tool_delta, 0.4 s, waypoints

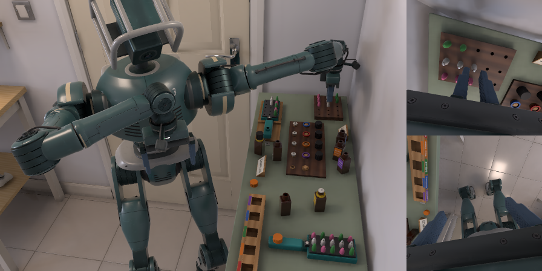R -141 710 799, 0 100 0, -97 0 -23, 110. L 436 890 1349, 1 100 1, -20 1 -98, 19. Base. Camera 952, -5 61 79, 100 7 0

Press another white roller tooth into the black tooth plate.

R500500500 L500500531 B500500500
